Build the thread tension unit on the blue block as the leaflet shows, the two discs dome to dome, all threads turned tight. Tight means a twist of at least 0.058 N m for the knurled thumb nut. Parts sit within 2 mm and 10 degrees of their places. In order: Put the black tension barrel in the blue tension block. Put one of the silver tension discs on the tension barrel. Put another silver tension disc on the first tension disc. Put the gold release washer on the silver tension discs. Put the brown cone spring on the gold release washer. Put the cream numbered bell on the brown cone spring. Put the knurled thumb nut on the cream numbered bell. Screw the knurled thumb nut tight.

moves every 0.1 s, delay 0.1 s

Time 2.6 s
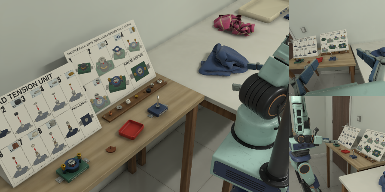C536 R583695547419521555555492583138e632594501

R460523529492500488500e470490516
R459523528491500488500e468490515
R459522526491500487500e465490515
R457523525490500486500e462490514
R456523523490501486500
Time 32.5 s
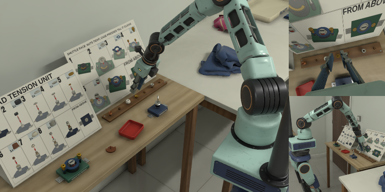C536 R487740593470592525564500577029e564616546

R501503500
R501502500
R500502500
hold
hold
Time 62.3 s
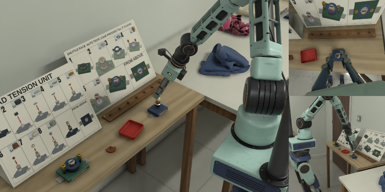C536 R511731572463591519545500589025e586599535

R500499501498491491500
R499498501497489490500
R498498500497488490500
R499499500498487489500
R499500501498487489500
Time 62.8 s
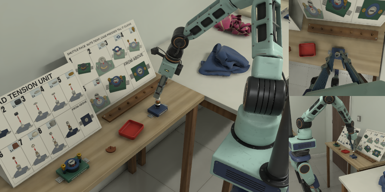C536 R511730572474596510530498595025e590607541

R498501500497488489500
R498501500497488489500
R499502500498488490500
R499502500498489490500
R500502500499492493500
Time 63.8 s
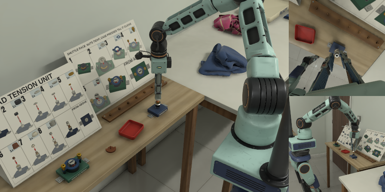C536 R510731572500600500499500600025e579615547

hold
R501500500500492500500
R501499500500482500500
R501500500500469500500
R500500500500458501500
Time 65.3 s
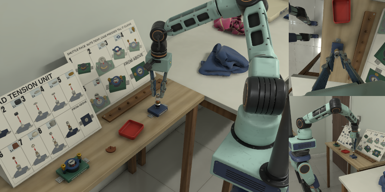C536 R510731572500600500405500532018e586624552

hold
hold
hold
R500500500500504500500
R500500500500523500500
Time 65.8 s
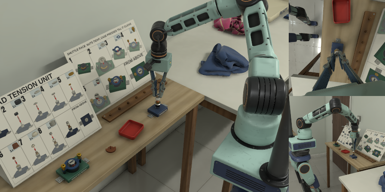C536 R510731572500600500405500533015e586624552

R500500500500544500500
R500500500500553499500
R500500500500555499500
R500500500500555499500e490487493
R500500500500556499500
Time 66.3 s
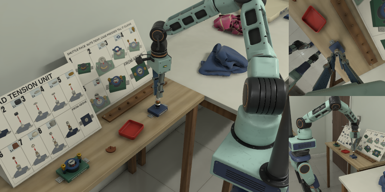C536 R510731573500600500462500593015e582618549

R500500500500556499500
R500500500500555499500
R500500500500556499500
R500500500500556499500
R500500500500555499500
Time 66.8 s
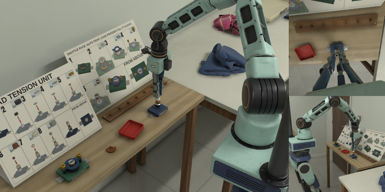C536 R510731573499600500561501579015e575611544

R500501500500555498500
R500501500500556498500
R500501500501555499500
R500500500501555499500e487492490
R500500500500555499500e493497495
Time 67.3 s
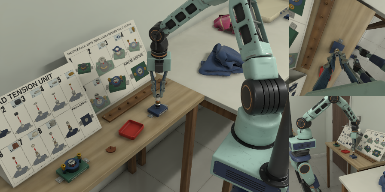C536 R510731573499600500599501487015e567604538

R500500500500555499500e497499499
R500500500500555499500e498500500
R500500500500555499500e500501501
R500500500500552499500e499500500
R500500500500533500500
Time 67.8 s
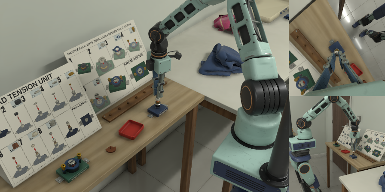C536 R510731573500600500540500408015e565603537

R500500500499512500500
hold
R500500500500500500500
hold
hold
R500500500500500500510
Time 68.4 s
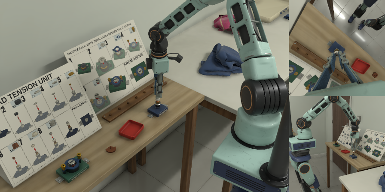C536 R510731573500600500521500402014e565603537

hold
hold
hold
R500500500500496500500
R500500500500477500500
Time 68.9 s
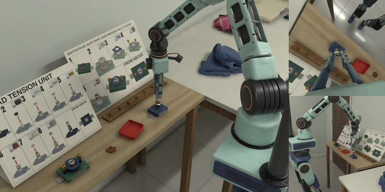C536 R510731573500600500521500402025e565603537

R501500500500456500500
R501501500500447501500
R500500500500445501500
R500500500500445500500
R499500500500445500500
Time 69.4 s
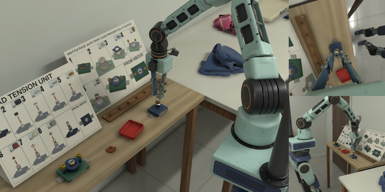C536 R510731572500600500582500443025e571607541

R500500500499445501500
R500500500499445501500
R500500500500444501500e516516511
R500500500500445501500
R500500500500445500500
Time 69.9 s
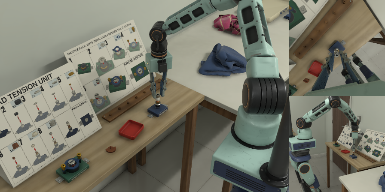C536 R510731572500600500591500543025e578614546

R500501500500445500500
R500501500500444501500
R500500500500445501500
R500500500500445501500e511516507
R499500500500445500500
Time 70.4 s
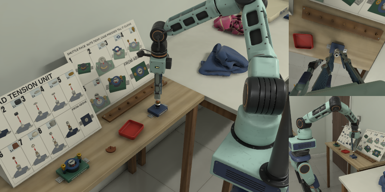C536 R510731573500600500510500600025e584621550

R500500500500444500500
R500500500500444501500
R501501500499445500500e509517506
R500500500500445500500
R500500500500445500500
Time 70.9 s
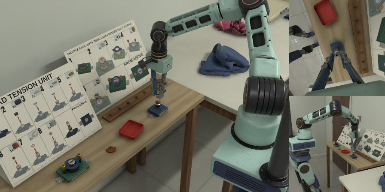C536 R510731572500600500419500559025e589629554

R500500500500445500500
R500500500499445501500e505514504
R500501500499445501500
R500500500500444501500
R500500500500448500500e503511503
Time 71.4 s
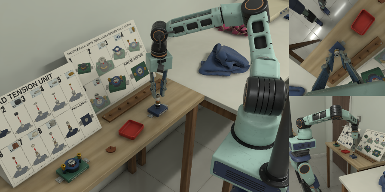C536 R510731573500600500408499460025e592636556

R500500500500467500500
hold
hold
R499500500500500500475
hold
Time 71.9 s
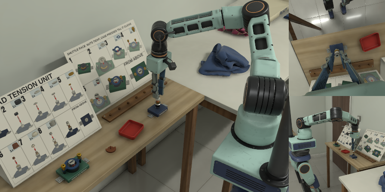C536 R510731573500600500439500421025e593639556

hold
hold
hold
hold
R501500500501504500500
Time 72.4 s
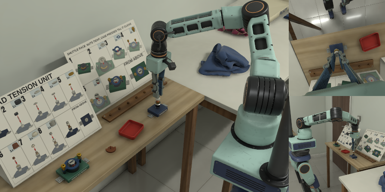C536 R510731573500600500439499421015e593639556

R501500500501523500500
R501500500500544499500
R500500500500553499500e495491498
R500500500500556499500
R501500500500556499500
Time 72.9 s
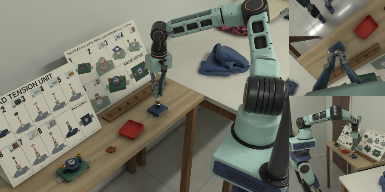C536 R510731573500600500407500464015e592636556

R501500500500556499500
R501500500500555499500e496488496
R500500500500555499500
R500500500500556499500
R500500500500555499500
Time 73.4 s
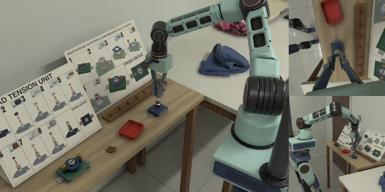C536 R510731573499600500422500562015e589629554

R500500500500556499500e493488495
R500500500500556499500
R500500500500556499500
R500500500500556499500
R500500500500556499500
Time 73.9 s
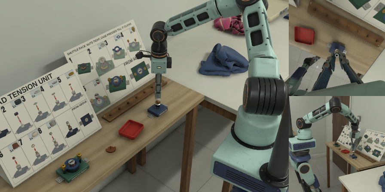C536 R510731573500600500514500599015e585622551

R500500500500555499500e490487494
R500500500500555499500
R500500500500556499500
R500500500500556499500
R500500500500555499500
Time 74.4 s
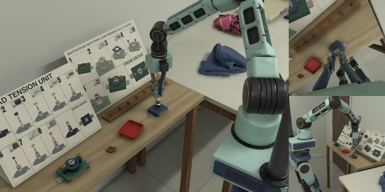C536 R510731573499600500593501538015e579614547

R500500500500554499500
R500500500500556498500e485489490
R500501500500556498500
R500501500500555499500
R500501500500555499500
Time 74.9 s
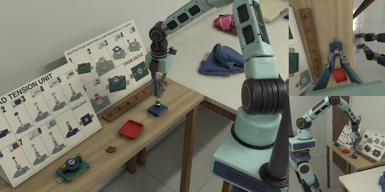C536 R510731573499600500579500439015e571607541

R500501500500551499500
R500500500500533499500
hold
hold
hold
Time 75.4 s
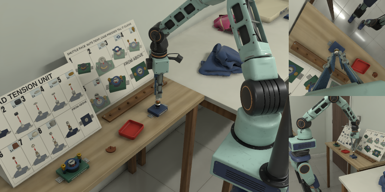C536 R510731573500600500521500402015e565603537

R500500500500500500510
hold
hold
hold
R500500500500487500500
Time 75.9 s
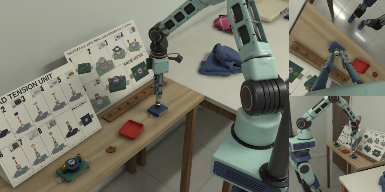C536 R510731572500600500521500402025e565603537

R500500500500465500500
R501501500500450500500
R500501500500446500500e518512513
R500500500500445501500
R500500501500445501500
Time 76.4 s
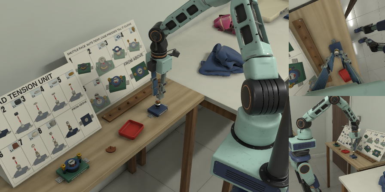C536 R510731572500600500576500435025e570607541

R500500500500445501500
R500500500500444500500
R500500500500445500500
R500500500500445501500
R500500500499445501500
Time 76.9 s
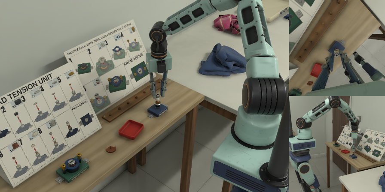C536 R510731573500600500594500533025e578614546

R500500500499445500500
R499500500500445500500e512517509
R500500500500445501500
R501501500500445501500
R500501500500445501500
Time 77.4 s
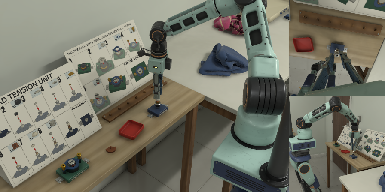C536 R510731573500600500520500598025e585622551

R499500499500444500500
R500500500500445500500
R500500500500445501500e508516506
R500500500500444501500
R501500500500445500500
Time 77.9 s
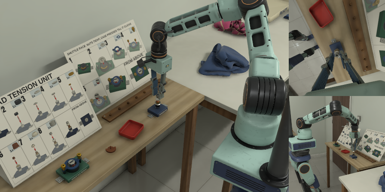C536 R510731572500600500426500567025e589629554

R500501500500445500500
R499500500499445500500e505515504
R500500500499445500500
R500500500500445501500
R500500500500444501500
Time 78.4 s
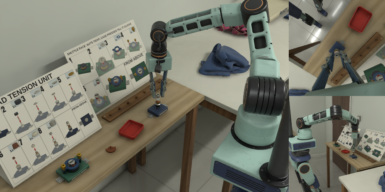C536 R510731572500600500405500470025e592636556

R500500500500457500475e502509502
R500501500500479500500
R500500500500507500500
R500500500500534499500
R500500500500550499500e496491498
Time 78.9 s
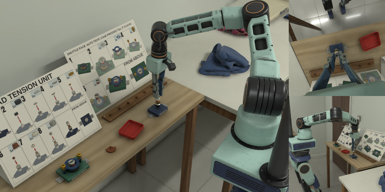C536 R510731572500600500433500425015e593639556

R500500500501555499500
R500500500501556499500
R500500501500555499500e496489497
R501500501500556500500
R501500501500556499500
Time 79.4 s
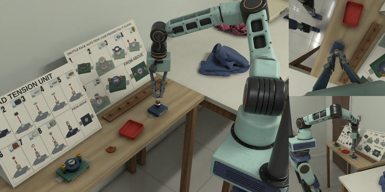C536 R510731572500600500401500515015e590633555

R501500500501556499500e494487496
R501500500501556499500
R501500500500555499500
R501500500500555499500
R501500500500555499500e491487495
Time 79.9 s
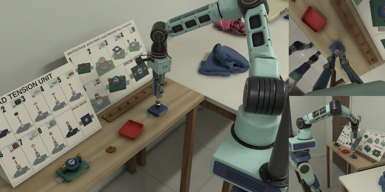C536 R510731572499600500463500593015e587626553

R501500500500555499500
R501500500500556499500
R501500500500555499500
R501500500500555499500
R501500500500556499500e488488493
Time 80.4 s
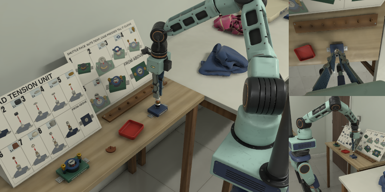C536 R510732573499600500561500579015e582618549

R501500500500555499500
R501500499500556499500
R500500499500555499500
R500500499499555499500
R500500499499555499500
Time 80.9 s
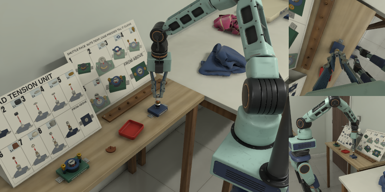C536 R510732573499600500599501486015e576611544

R500500499500555498500
R500500499500555498500
R500500499500556499500e485492491
R500500500500543499500
R500500500500520499500
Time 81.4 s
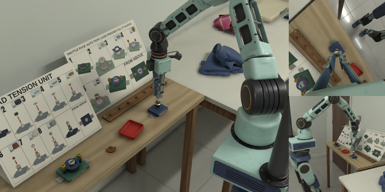C536 R510732573499600500538500407015e567605539

hold
hold
R500500500500500500510
hold
hold
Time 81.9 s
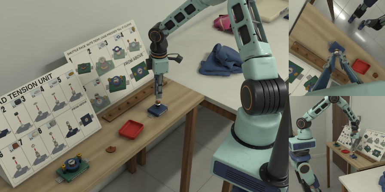C536 R510732573500600500521500402017e566604538

hold
R500500500500496500500
R500500500500476500500
R500500500499456501500
R500500500499447501500
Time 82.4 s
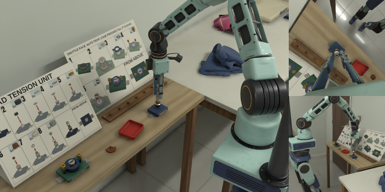C536 R510732572500600500535500406025e567605538

R500500500500445501500
R500500500500445501500
R500500500500444500500
R500500501500444500500
R500500500500445501500e516515510
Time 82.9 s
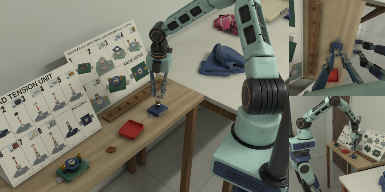C536 R510731572500600500598500482025e575611544

R500500500500445501500
R500500500500445501500
R499500500500445501500
R500501500500445500500
R500501500500445500500e511517509
